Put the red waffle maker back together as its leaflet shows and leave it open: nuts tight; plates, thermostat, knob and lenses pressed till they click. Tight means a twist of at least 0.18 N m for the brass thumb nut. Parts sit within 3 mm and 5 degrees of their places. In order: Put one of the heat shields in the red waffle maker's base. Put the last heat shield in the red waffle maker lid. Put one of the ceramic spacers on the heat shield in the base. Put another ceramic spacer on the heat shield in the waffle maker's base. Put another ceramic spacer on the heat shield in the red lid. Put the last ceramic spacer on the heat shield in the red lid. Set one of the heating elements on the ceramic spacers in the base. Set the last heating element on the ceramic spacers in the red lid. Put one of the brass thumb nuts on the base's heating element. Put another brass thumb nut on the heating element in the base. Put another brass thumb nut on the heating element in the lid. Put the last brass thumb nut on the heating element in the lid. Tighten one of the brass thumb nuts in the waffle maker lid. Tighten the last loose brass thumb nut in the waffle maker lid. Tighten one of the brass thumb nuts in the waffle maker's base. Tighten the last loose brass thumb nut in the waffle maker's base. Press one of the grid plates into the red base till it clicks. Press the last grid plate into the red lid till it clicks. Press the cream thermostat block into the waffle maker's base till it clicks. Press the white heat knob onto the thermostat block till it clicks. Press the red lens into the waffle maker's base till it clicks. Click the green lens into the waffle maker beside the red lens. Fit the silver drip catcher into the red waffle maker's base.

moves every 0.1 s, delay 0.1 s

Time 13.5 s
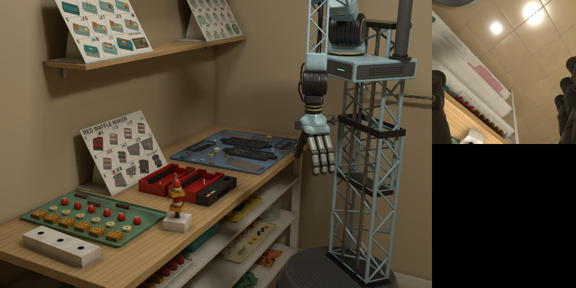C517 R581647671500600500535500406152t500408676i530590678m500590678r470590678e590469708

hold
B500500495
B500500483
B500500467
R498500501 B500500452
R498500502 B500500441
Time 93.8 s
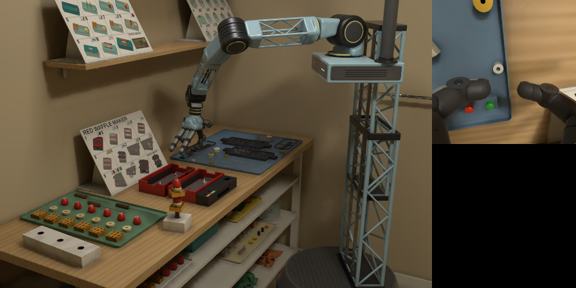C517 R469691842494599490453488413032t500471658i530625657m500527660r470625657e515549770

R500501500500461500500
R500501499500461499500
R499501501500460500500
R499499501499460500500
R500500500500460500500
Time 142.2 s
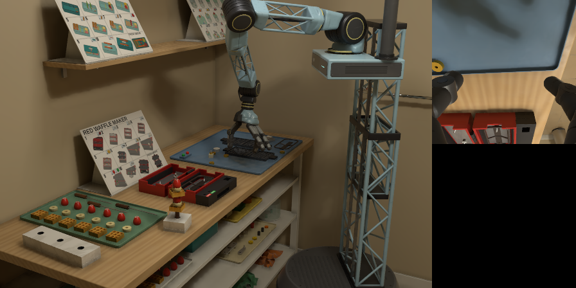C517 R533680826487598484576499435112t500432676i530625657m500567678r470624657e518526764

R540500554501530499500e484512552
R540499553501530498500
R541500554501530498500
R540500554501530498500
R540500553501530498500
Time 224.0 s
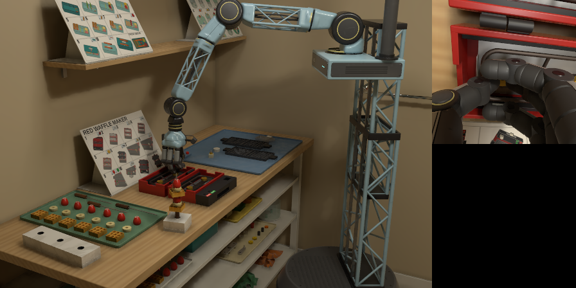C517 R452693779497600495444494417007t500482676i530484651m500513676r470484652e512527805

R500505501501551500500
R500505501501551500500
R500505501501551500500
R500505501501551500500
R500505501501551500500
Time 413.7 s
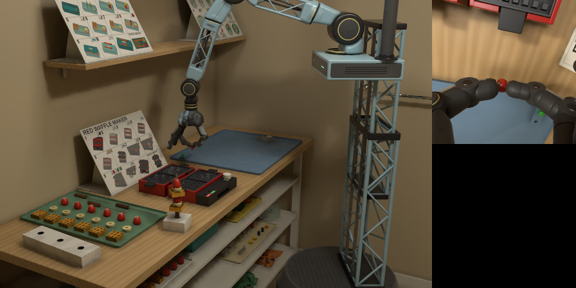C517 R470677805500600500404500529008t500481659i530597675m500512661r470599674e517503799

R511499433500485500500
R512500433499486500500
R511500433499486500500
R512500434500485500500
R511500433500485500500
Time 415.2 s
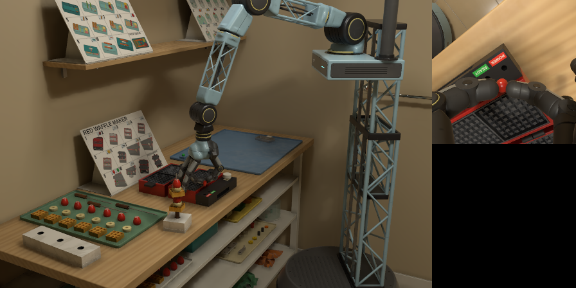C517 R486686712501600501409501459008t500481658i530595676m500512661r470594676e531516741

R500504501499500501500
R500500501
hold
hold
hold
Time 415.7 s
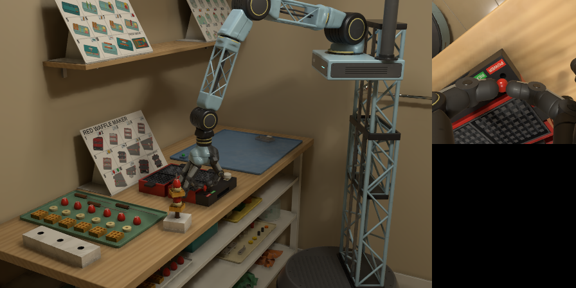C517 R486688712500600500409500459008t500481658i530595676m500512661r470594676e530517741

hold
R500499501
hold
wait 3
R500503501
R500505501
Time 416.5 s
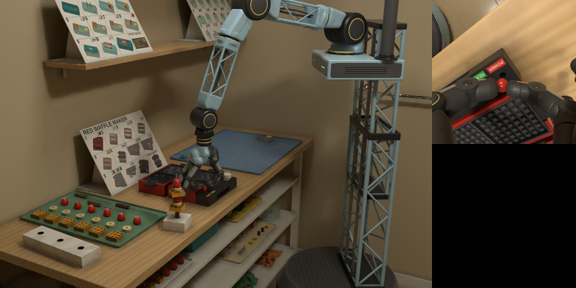C517 R486688713500600500409500459008t500481658i530595676m500512661r470594676e530517741

R500506501
R499505500
R500506500
R500506500
R500506500
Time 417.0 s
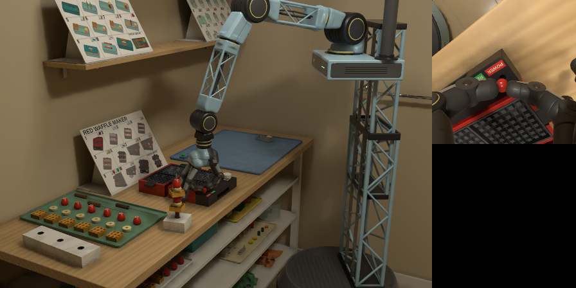C517 R485691713500600500409500459008t500481658i530595676m500512661r470594676e530520741

R499505500
R500505501
R500505501
R500505501
R500505501
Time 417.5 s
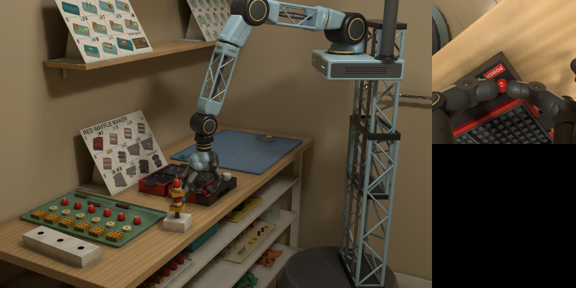C517 R485694713500600500409500459008t500481658i530595676m500513661r470594676e529522741

R500507501
R500509501
R500510501
R499500500
R500500501
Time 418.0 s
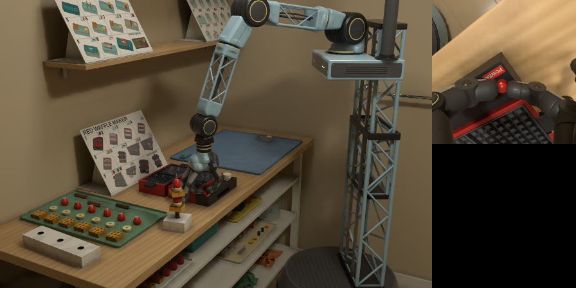C517 R485694712500600500409500459009t500481657i530595676m500513660r470594676e529522740

hold
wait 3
R500500502t500511494m500484490
Rt500505498m500492496
R500499502t500499500m500499500
Rm500501500
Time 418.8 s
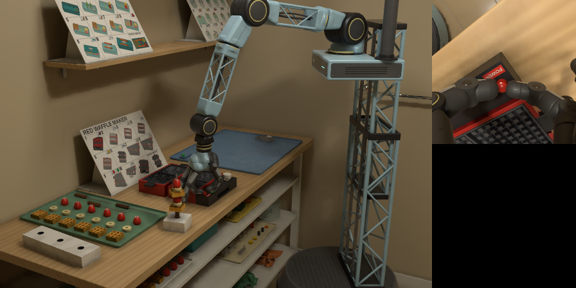C517 R485694712500600500409500459008t500481658i530595676m500512661r470594676e529522740

R500497502t500499500
R500494501t500498500m500502500
R500486502t500497500m500502500
R498479508500498500500t500494500i500511494m500507500r500511494
R494476525500495500500t500492500i500520489m500510500r500520489
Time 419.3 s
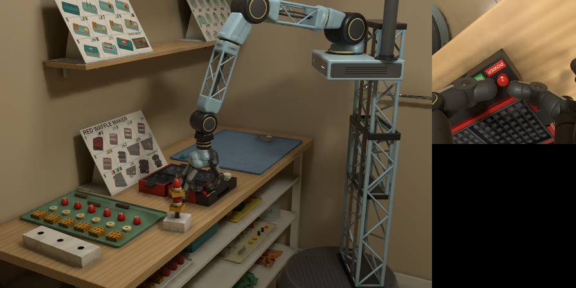C517 R485689714500600500409500458015t500478658i530597675m500516661r470597675e530517742

R491479545500491499500t500493500i500520488m500510500r500520488
R488488559500488499500t500496500i500517488r500514491
R486495565500487499500t500499500i500511491r500511492
R486498565500486500500i500508494m500501499r500509493
R486499566500486500500
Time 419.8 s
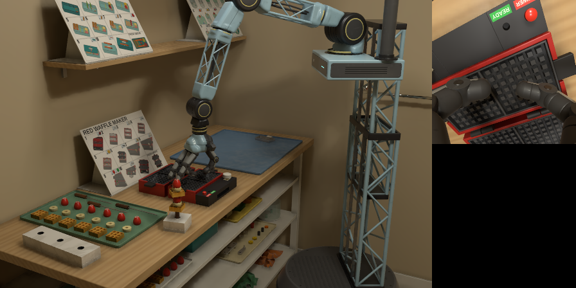C517 R479683742500600500420500440030t500472658i530623658m500526660r470622660e522509764

R487500566500487499500i500502499
R487501567500487499500
R486500566500487500500r500501499
R486500566500487500500
R487500566500487500500i500501499
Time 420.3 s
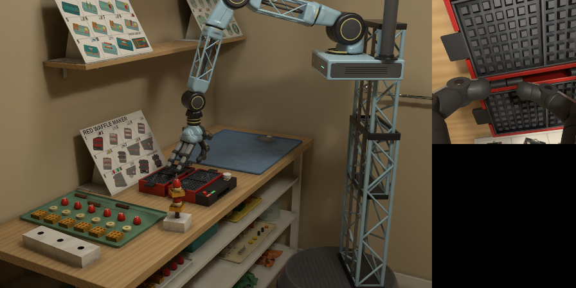C517 R472683776500600500437500423030t500472658i530623658m500526660r470624657e516509793

R487500566500486500500
R486500566500486500500
R486500566500487500500i500502498
R486500566500487500500
R486500566500487500500
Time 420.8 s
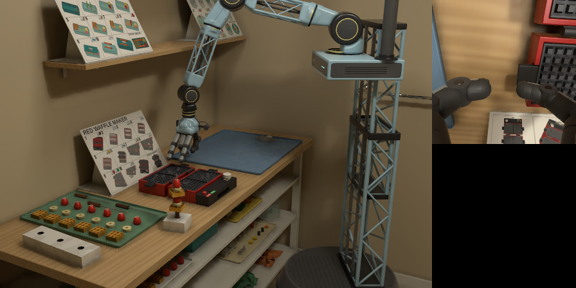C517 R465683810500600500457500410030t500472658i530623659m500526660r470625657e516512823

R487500565500487500500i500503497
R487501565500487500500
R486503565500486500500
R487508564500487500500
R489517557499489501500
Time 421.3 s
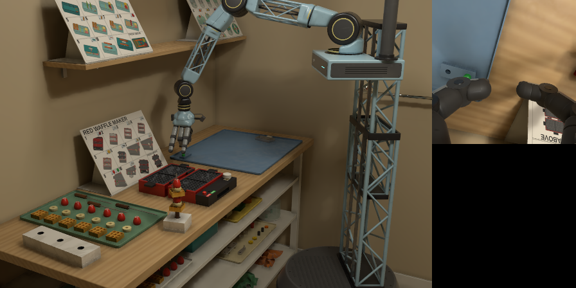C517 R459684843501600500481501402030t500472658i530623659m500526660r470625657e522520850

R490524546500491501500
R494527527500494501500
R497523510
R500514501
hold
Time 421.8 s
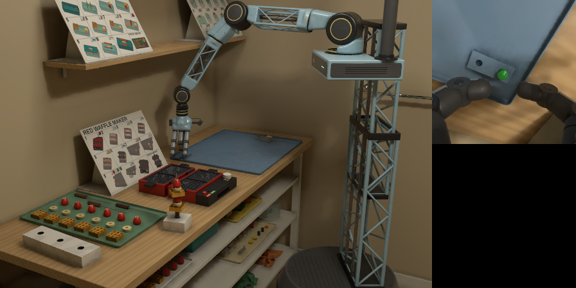C517 R456695856500600499490499401030t500472658i530622659m500526660r470625657e524534859

hold
hold
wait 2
R500500499
hold
hold
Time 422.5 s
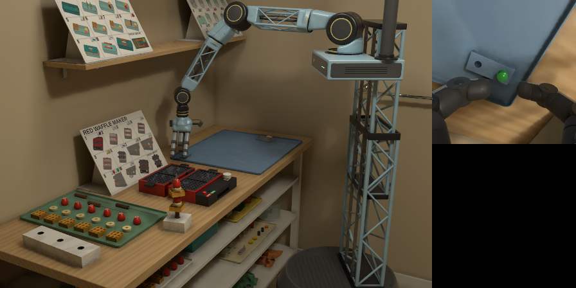C517 R456695856500600500490500401030t500472658i530622659m500526660r470625657e524534859

hold
R500506500t500502500i500502498m500499500
R500512500t500505500m500495500
R501516500
R501514500t500504500m500495500
R501508500t500503500m500495500
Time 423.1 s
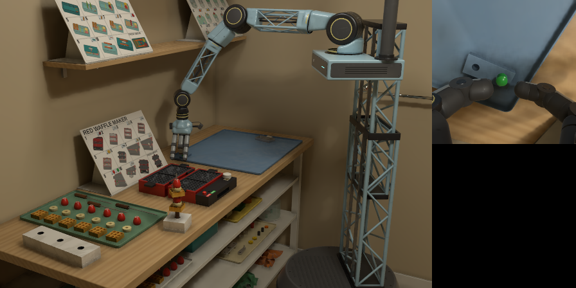C517 R456700856500600500490500401022t500476658i530621660m500521660r470625657e524539858

Rt500503500m500495500
R500500500t500503500m500495501
Rt500504499m500495500
Rt500504500m500495500
Rt500504500m500495500
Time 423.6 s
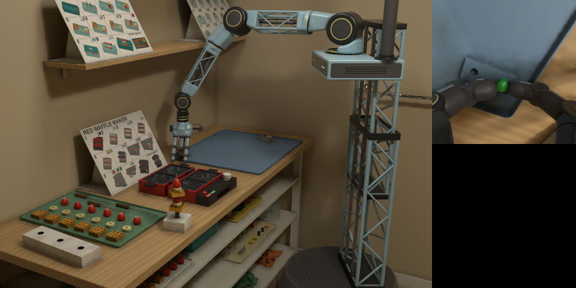C517 R456701856500600500490500401011t500480658i530621660m500514660r470625657e524539858

Rt500501499m500497499
Rt500502498i500501499m500495497r500496503
Rt500504497i500499500m500493496r500494505
Rt500504498i500499501r500494505
Rr500495504
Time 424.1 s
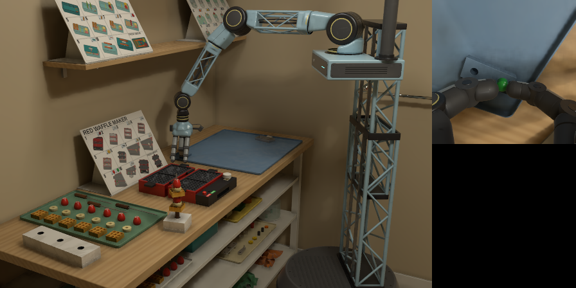C517 R456701856500600500490500401008t500481658i530618663m500513660r470620660e524539858

Ri500501499m500493497r500495504
R500499500t500505498i500499500r500495504
R500497500i500498501m500492496r500495504
R500494500t500506497i500495503m500491495r500495504
R500491500i500492506m500490495r500495503
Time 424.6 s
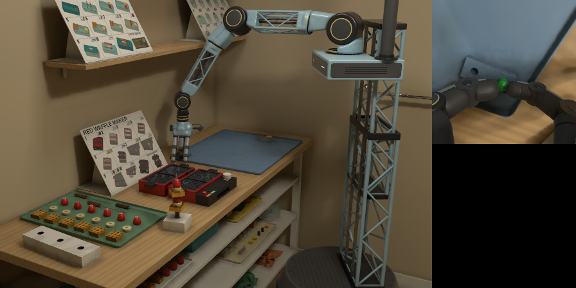C517 R456701856500600500490500401008t500481658i530617663m500513660r470613666e524538858

R500485500
R500478500t500507496i500493505m500488494r500497501
R502472491t500508496r500497502
R506469475500499499500m500487493r500496502
R510471457500497499500t500509495i500497501m500486492r500496503
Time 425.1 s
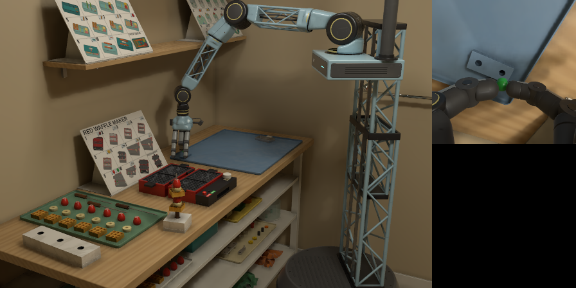C517 R457691854499600500490500401008t500481658i530607670m500512661r470607670e524526857

R513478445500496499500i500497502r500496502
R516487439500496499500t500510494i500496502m500485491r500496502
R516493438500497500500i500495503m500484490r500496502
R516496437500497500500t500511494i500496502m500483490r500496502
R517498437500496499500i500496502r500496502
